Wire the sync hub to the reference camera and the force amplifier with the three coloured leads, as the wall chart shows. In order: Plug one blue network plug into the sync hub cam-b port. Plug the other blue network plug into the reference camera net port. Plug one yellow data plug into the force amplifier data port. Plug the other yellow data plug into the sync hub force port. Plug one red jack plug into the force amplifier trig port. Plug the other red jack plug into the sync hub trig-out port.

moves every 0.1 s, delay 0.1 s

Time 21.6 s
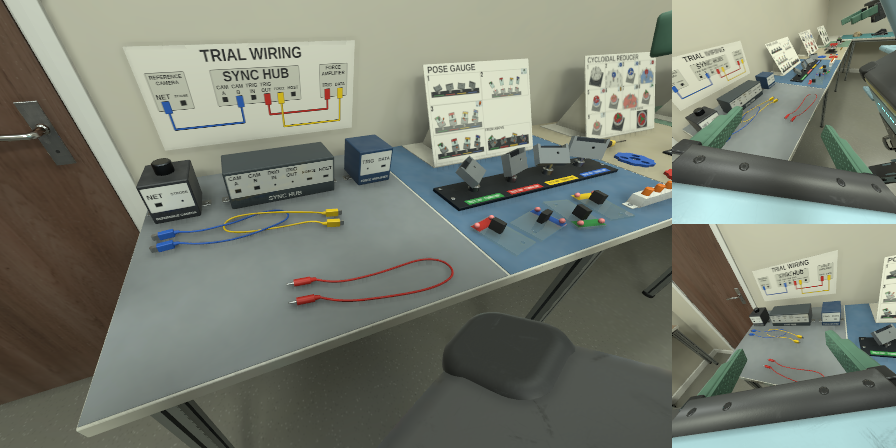C538 R555504305434533567573506568110e642541249 L434522260560525576568532435110e393584202 E460538

hold
R500497500 L500497500e497496494
R501491499e501493502 L500491499e492486483
R501483499e502485503 L500483499e490476477
R501477499e502478503 L501477499e490469478
R500474499500500500500e502475502 L501473500e491466482
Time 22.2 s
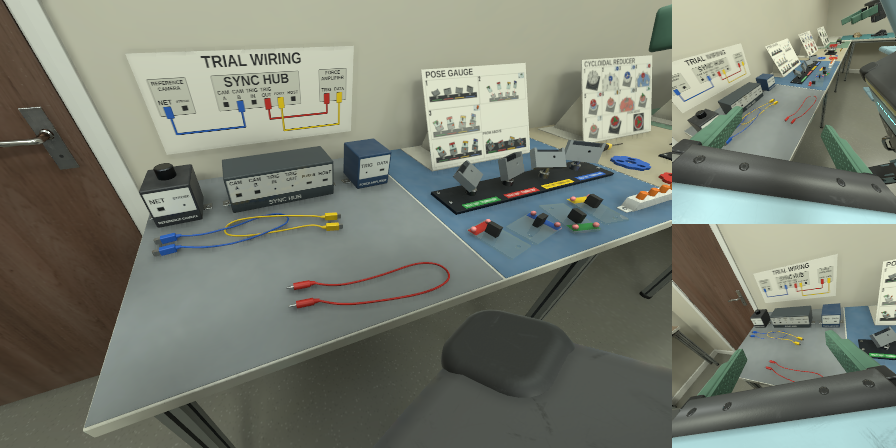C538 R555503305434533568573506568110e641542251 L433521261560525576568533435110e389582197 E460538

R500477500e502477502 L500476500501500500500e495471486
R500479500e502479502 L499479500e497474487
R500481500501500501500e502481501 L500482500e498477488
R500481500e502481501 L500481499e499476489
R500481500500500500500e503478501 L500481500e499475488
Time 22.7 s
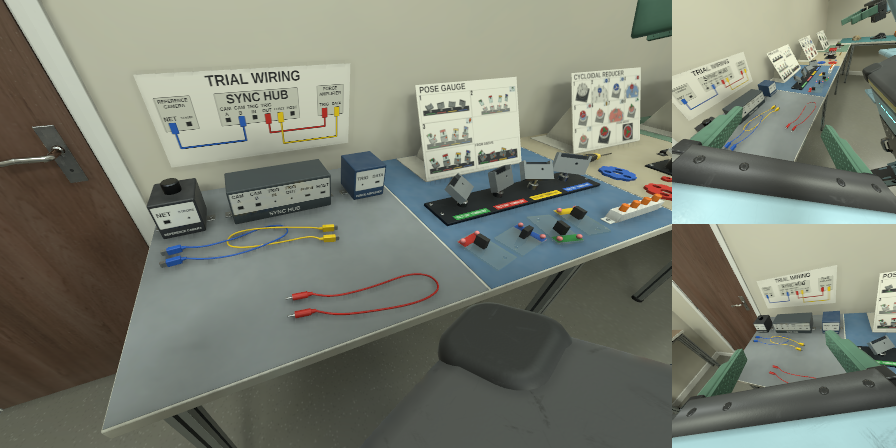C538 R553502308434532568573506568110e640540254 L431520263560525576568533435110e384577192 E460538

R499483501e503478502 L499484501499500500500e500476486
R498489502e503482501 L499490501e501481484
R498497502499500499500e502491501 L499498501e501490487
Le500498494
R500500500500500500500
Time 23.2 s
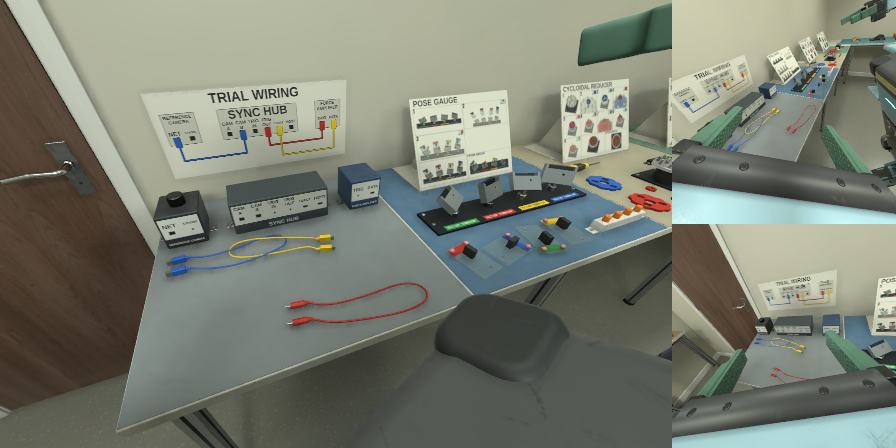C538 R550506311434534567573506568110e640541257 L429524266560525576568533435110e382577187 E460538

L500498500500500500500
L500499500
B502501498
B509505490
B521510476
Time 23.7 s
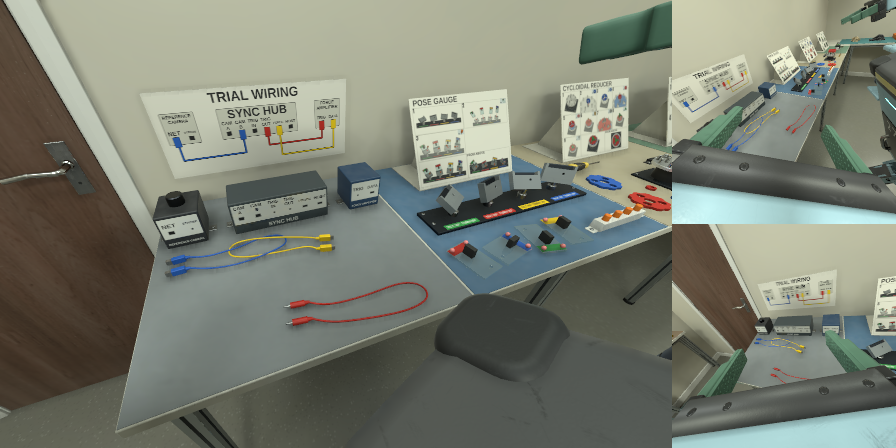C538 R550506311434533568573506568110e639541258 L429524266560525576568533435110e382577187 E460538

B535516461
B546521449
B553524441
B555525439
B553524440
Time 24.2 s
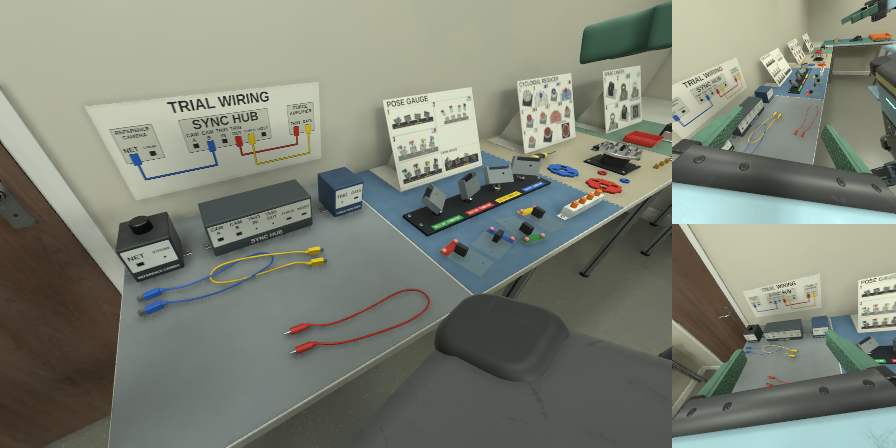C538 R550506311434533567573506568110e642541259 L429524266560525576568533435110e386576183 E460538

B548522446
B539518455
B528513468
B514506483
hold
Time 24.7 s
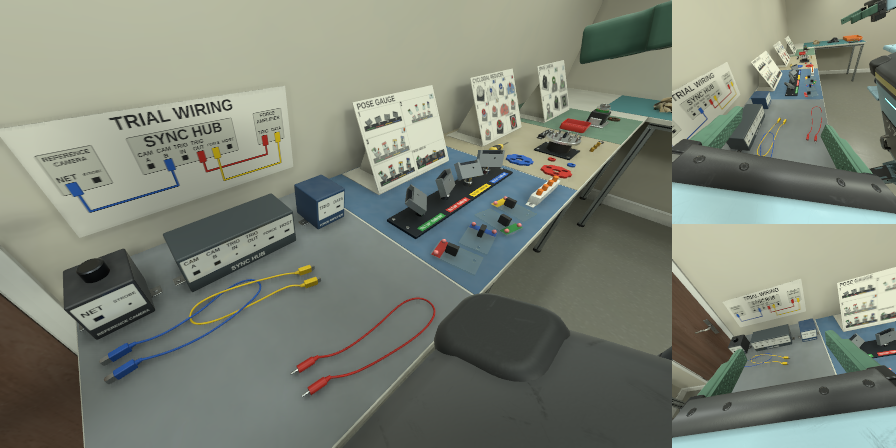C538 R550506311434533567573506568110e641541257 L429524266560525575568532434110e384576185 E460538

hold
hold
hold
hold
hold
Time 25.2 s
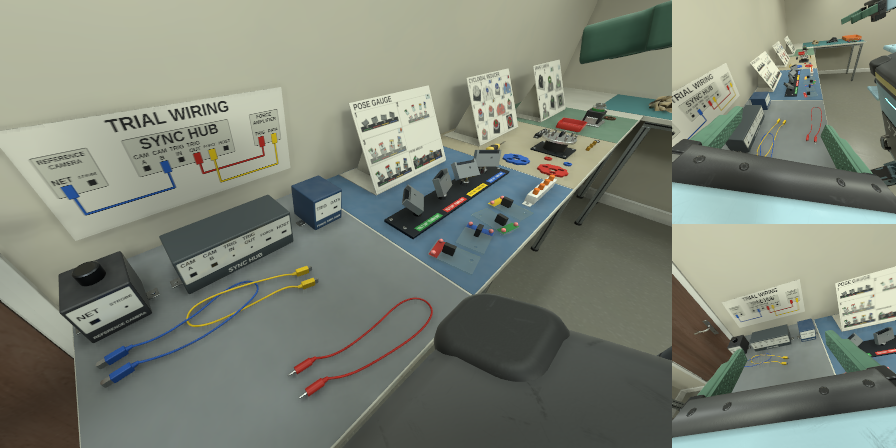C538 R550506311434533568573506568110e640541257 L429524266560525576568533435110e382576187 E460538

hold
E503501
E521508
E552520
E583533
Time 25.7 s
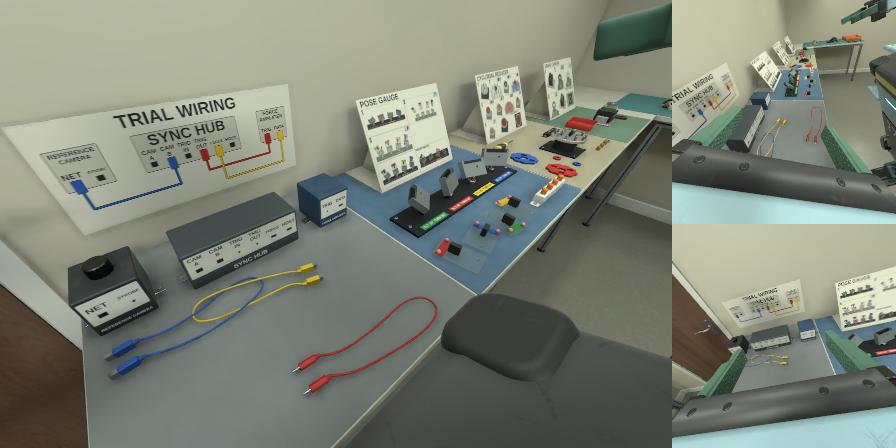C539 R554505309437533570576506565110e641540251 L430524269563525573566533432110e381576192 E463539

E602540
E601540
E578530
hold
hold
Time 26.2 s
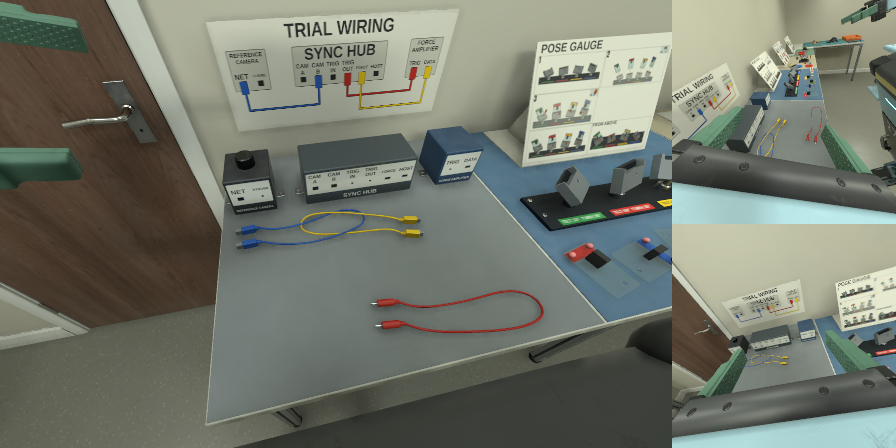C549 R584501277476533591597506523110e636536187 L457520298590525536527533409110e377572253 E490550

hold
hold
hold
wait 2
R495502504499496501460 L500507503499500501460
R488505510498490503460 L501516507498501502460
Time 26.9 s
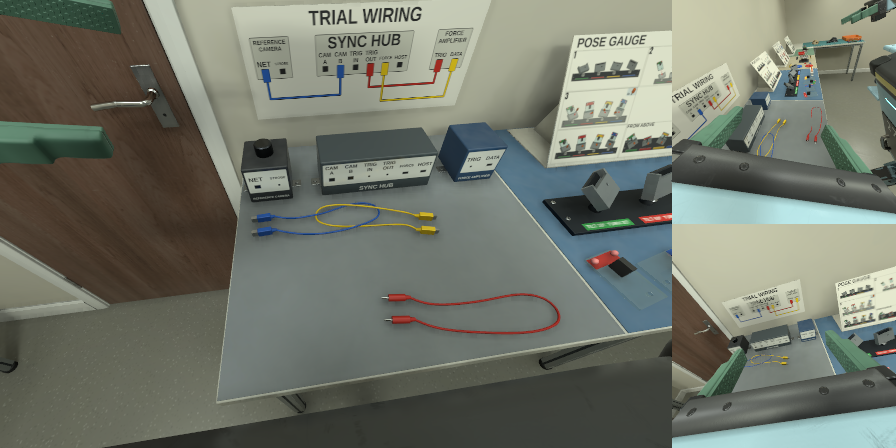C550 R586501274479533592598506520107e634536181 L459520300591526532523533408109e378572258 E492550

R480508517496484505460 L501526512496501504460
R473511522495480505460 L501534516495501505460
R465517525493476505461 L501542519494501506473
R459522527491473505500 L501547521493502507500
R457526527490474503500 L501549522492502509500
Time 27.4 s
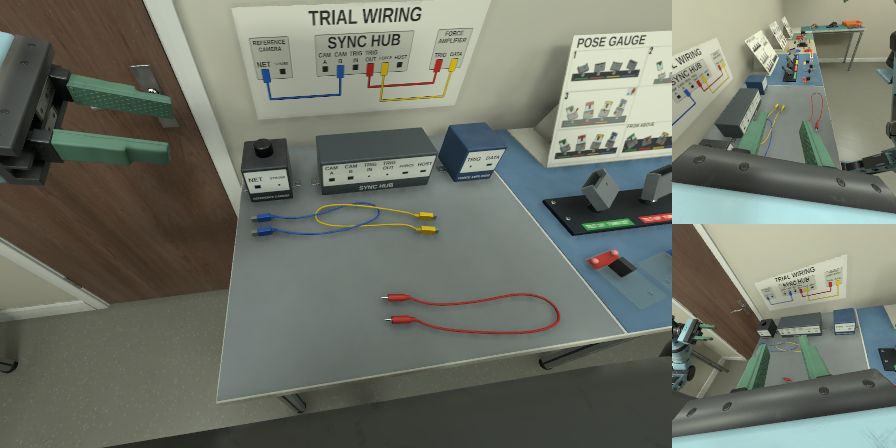C550 R572507284446538575584518551035e642536198 L460537308589536528519526405046e380577256 E492550

R457529525490477501500 L501550521492501510500
R457532521490481499500 L501550521492501510500
R458533519489484498500 L501549520492501510500
R459535517489487496500 L500549521492501510500
R460536515490491495500 L499550521492500510500
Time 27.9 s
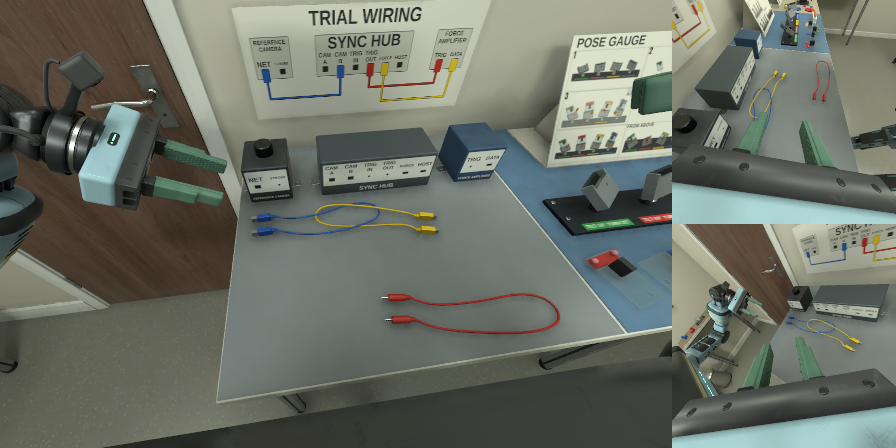C550 R549524296424550541560531574032e647535234 L461564319582554518512514402046e383581257 E492550

R460537513490494495500e480519569 L500550521493500510500
R460538510490497495500 L499549521494500510500
R461539508490500495500 L499548521495500510500
R461540507490502496500 L499547521495500509500
R462539506490504497500 L500542519496499508500
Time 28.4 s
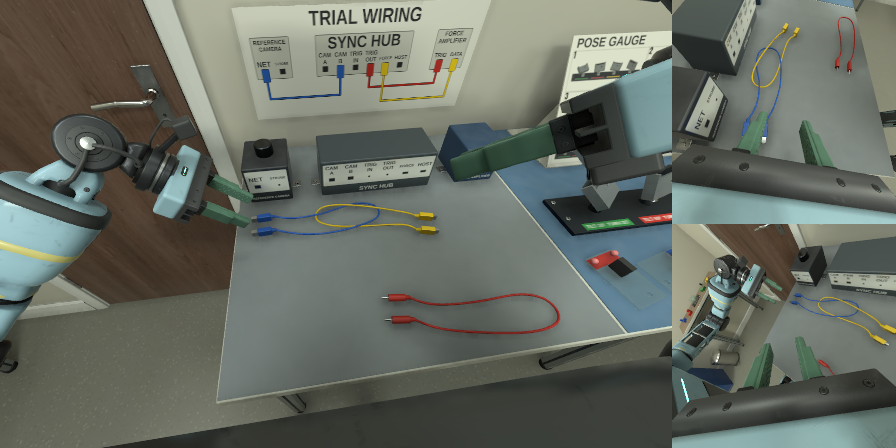C550 R528544302427564524558539572032e636545270 L461590331571570510510504401046e389583262 E492550

R462540504490506498500 L500535516497499507500
R461540502491508501500 L499525511499499505500
R461539500491509504500 L499516507499500503500
R461538499491510507500 L500509504
R462537499492511510500e475532512 L500505502
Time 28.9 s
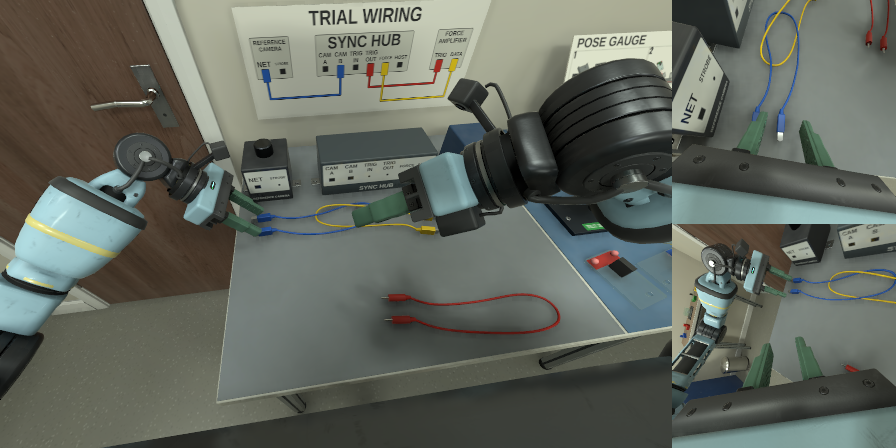C550 R507566304429567521565552556032e619556288 L460605337564576506510500401046e395585266 E492550

R466532498494510512500e480533505 L500502501
R472525497495509513500
R481516498497506510500
R489510499499504507500
R494505500500502504500
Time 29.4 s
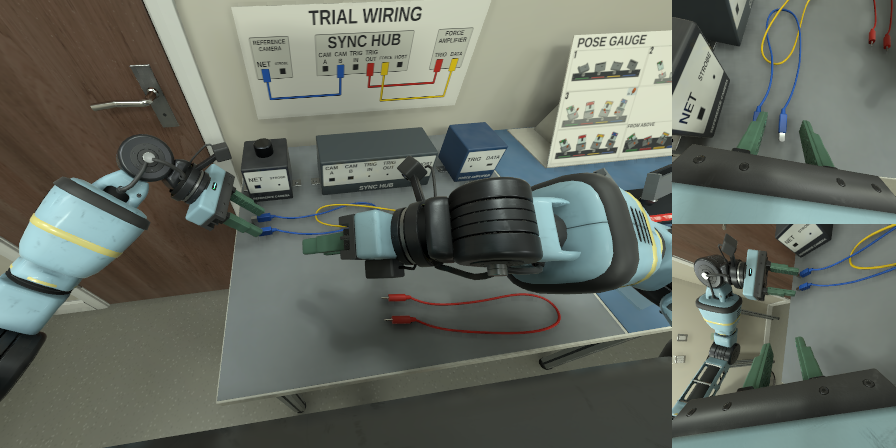C550 R492579303421555526561568540032e609572291 L460606338564576506510500401046e395585266 E492550

R497503499499501503500
hold
R500501500
hold
hold
L499504499500497500480
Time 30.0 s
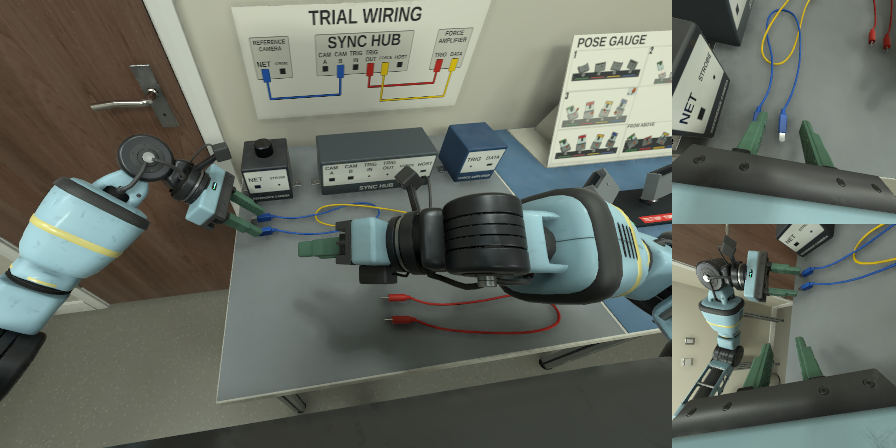C550 R491580302419552527559571539032e608576290 L460606338564576507510500401046e395585266 E492550

L498508498500493500500
L498512497500491500500
L498514498500491500500
L499513499500494500500
L499510500
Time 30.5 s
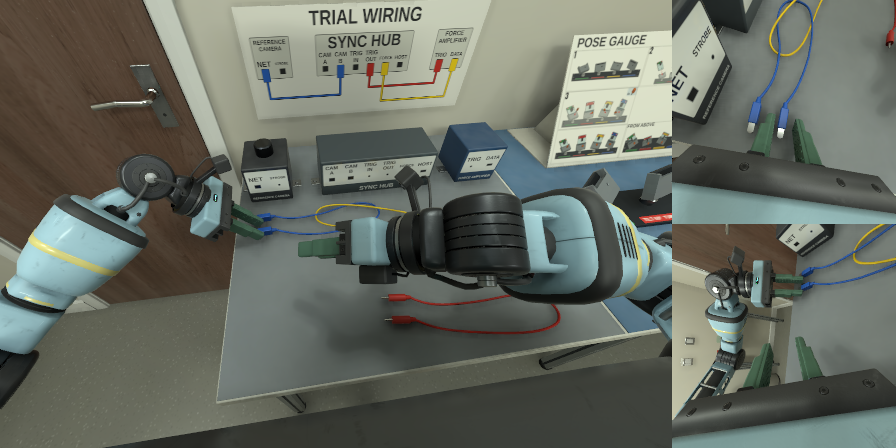C550 R491580302419552527559571539032e608576290 L460611337563577515523500403026e393588262 E492550

L500507500
hold
hold
L500502500500500500474
hold
hold
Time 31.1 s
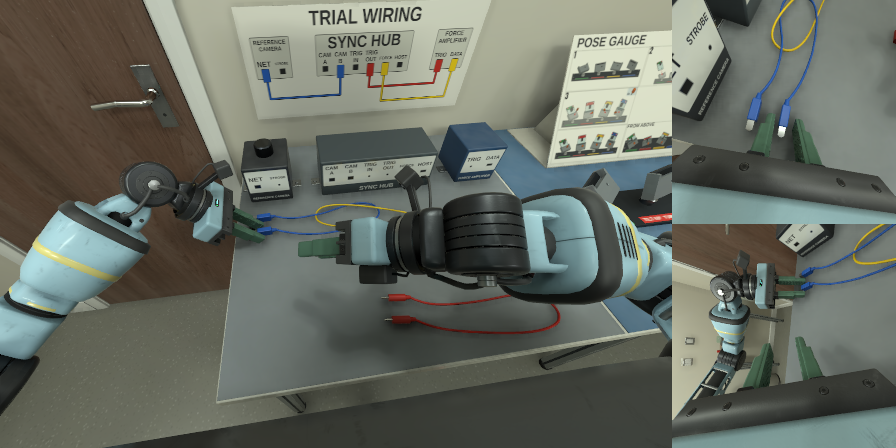C550 R491580303419552527559571539032e608576290 L459613337563576515524500403024e393589261 E492550

hold
hold
hold
L500494501501501501500
L500486501502504500500
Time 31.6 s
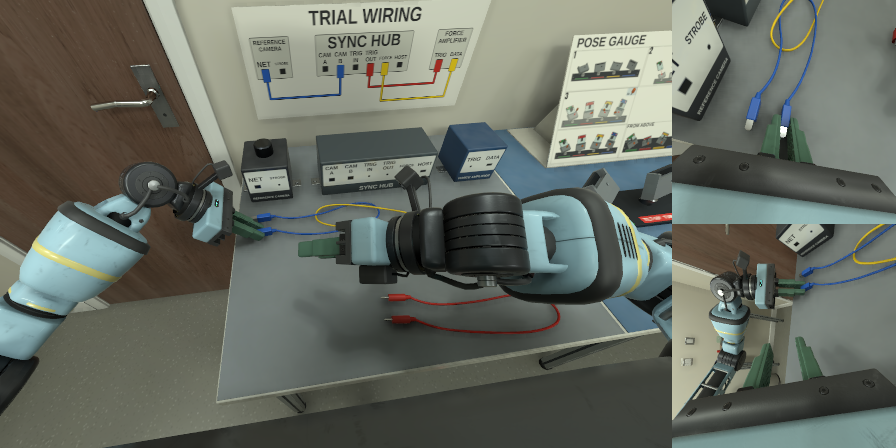C550 R491580302419552527559571539032e608576290 L459613337563577515524500403011e393589260 E492550

L502478499505511499500
L503476495508519498500e503494507
R499500500 L507474491512525497500
R498501501 L511475486514528496500
R496503501 L515479481514528494500
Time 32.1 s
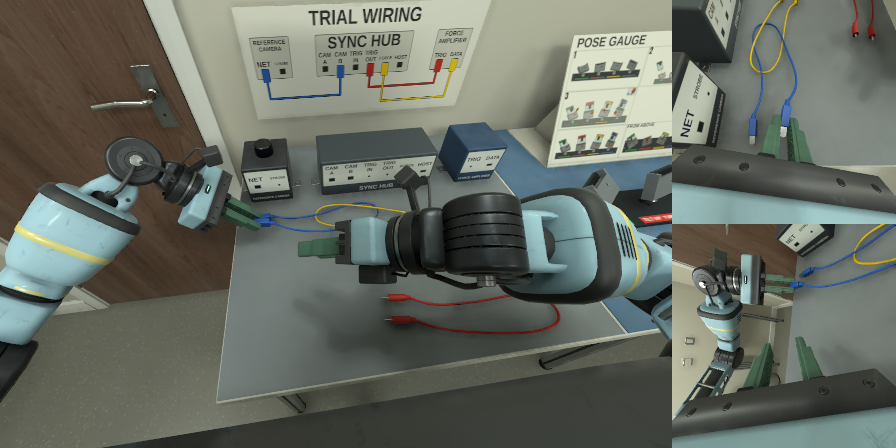C550 R491580303419552527559571539032e608576290 L461601334568573506493515401011e393586263 E492550

R495504502 L517482477515528493500
R495504502 L517486475516528492500
R494504502 L517487474516527491500
R493505502 L518488474516527490500
R493505502 L518489475517526490500
